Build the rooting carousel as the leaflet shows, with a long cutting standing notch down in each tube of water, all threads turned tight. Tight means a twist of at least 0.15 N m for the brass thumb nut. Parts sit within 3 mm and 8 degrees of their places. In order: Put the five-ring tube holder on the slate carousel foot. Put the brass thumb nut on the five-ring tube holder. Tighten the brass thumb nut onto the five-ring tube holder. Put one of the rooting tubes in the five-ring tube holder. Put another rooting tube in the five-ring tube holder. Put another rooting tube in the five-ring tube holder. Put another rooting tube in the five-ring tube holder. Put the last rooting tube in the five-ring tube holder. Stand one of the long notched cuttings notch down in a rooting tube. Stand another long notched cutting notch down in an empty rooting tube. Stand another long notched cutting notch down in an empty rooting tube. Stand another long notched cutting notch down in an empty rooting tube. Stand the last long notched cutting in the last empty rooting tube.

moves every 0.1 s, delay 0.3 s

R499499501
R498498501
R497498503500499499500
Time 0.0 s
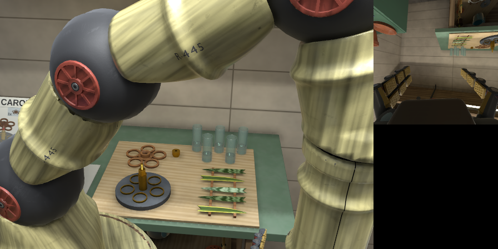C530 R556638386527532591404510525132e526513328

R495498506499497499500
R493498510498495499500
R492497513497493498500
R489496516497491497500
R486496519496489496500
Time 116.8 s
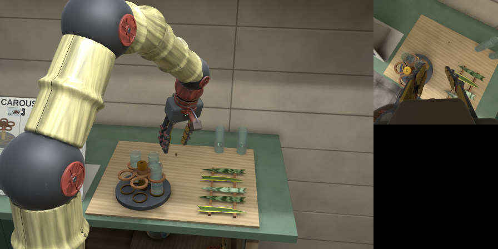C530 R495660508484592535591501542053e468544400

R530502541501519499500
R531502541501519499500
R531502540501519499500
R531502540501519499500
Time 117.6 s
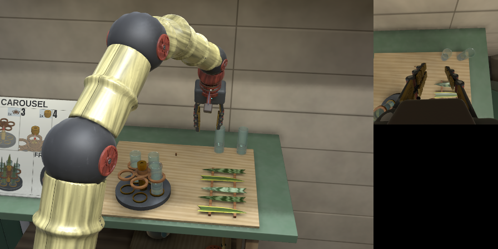C530 R522663542503593538599501490053e479559425

R511504513501508499500
R504502505
hold
R500498498
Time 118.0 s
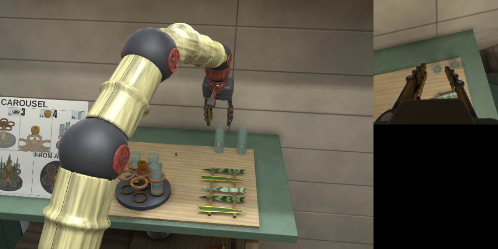C530 R531666554510593536596501472053e483569436

hold
hold
hold
R499509498
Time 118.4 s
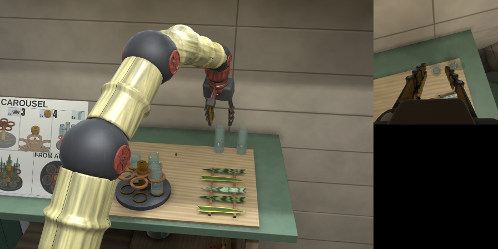C530 R531666555511592537595500470053e483571437

R499518497
R499521496
R499512497
R499505497
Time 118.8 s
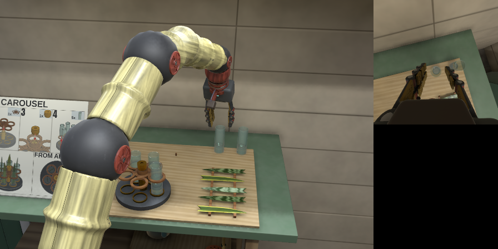C530 R532669554511592537595500470053e484571437

R499499498
hold
R500497499500500500460
R500498499500500500460
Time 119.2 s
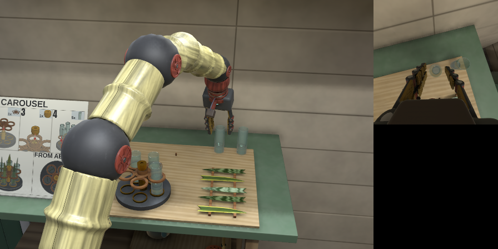C530 R531674554511592537595500470053e484573438

R499498499500500500460
hold
hold
R500498498501500500460
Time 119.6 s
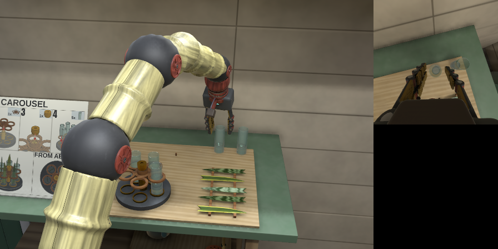C530 R532674554511592537595500470053e484573438

R500498498501500500460
R500498498500500500462
hold
hold
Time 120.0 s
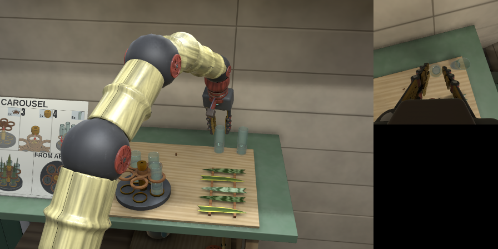C530 R532674554511592537595500470034e484573438

hold
hold
hold
hold
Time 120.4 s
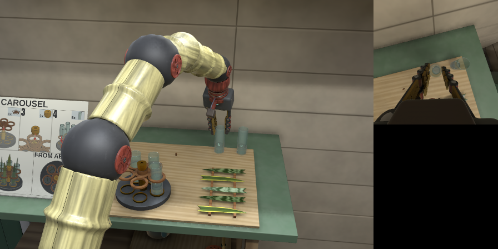C530 R532674554511592537595500470033e484573438

R498487498
R497475496
R491462489500499499500
R483459479500498500500
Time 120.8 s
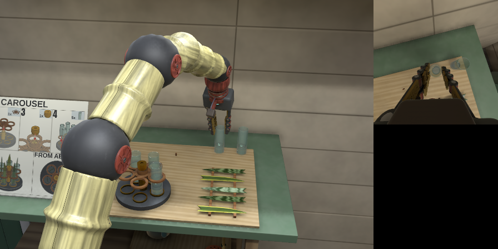C530 R532674554511592537595500470033e484573438

R474463469500498500500
R469469463500498500500
R466476460499498500500
R465480460499497501500
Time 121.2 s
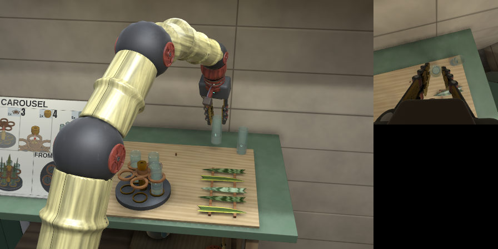C530 R527660549511592538596500471033e481565432

R464484459499497501500
R464485458
R464484457499498500500
R464483457499497500500
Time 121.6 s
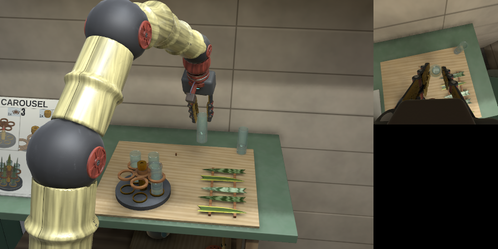C530 R513651533510592538597500475033e472552417

R464484458499497501500
R464484458499498501500
R464485458499498501500
R464485457499497500500
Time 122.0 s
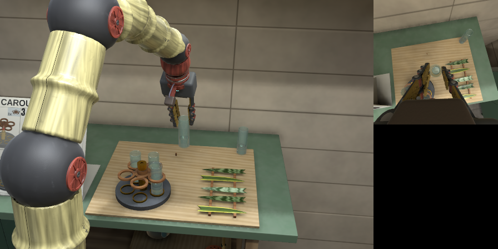C530 R498646517509592539598499478033e463542400

R464488457
R464492458499498501500
R466504461499498501500
R471515466499497501500
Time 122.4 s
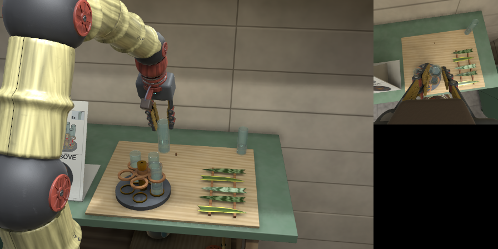C530 R483640500508592539598499481033e455536382

R480524476
R489526486499498501500
R496524494
R499517497
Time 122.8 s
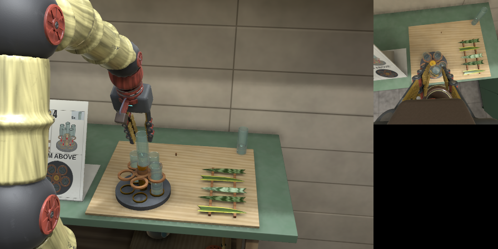C530 R470643485507592539599500484033e451534367

R500508498
hold
hold
R501498499
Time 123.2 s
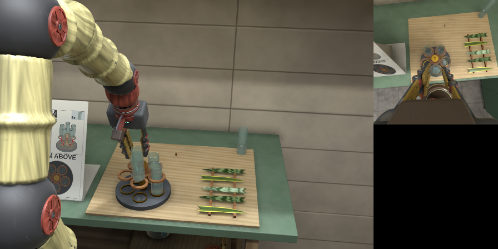C530 R468653483505592538599500485033e451535368

hold
R500501499
R499503499
R500507499
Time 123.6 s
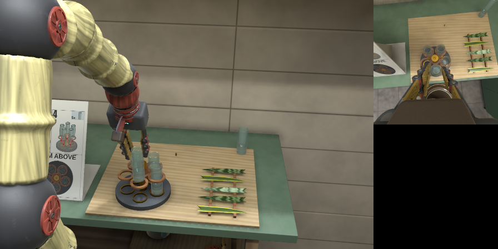C530 R468653483506592538599500485033e451536368

R500511499
R500518499
R500524499
R500526498
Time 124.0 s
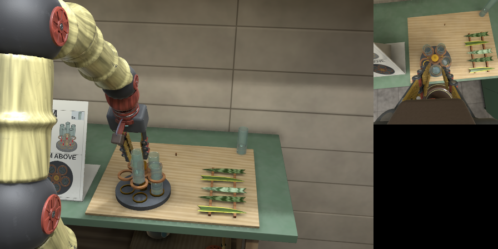C530 R468655483506592538599500485033e451536369

R501524498
R501517498
R500510498
R500505498
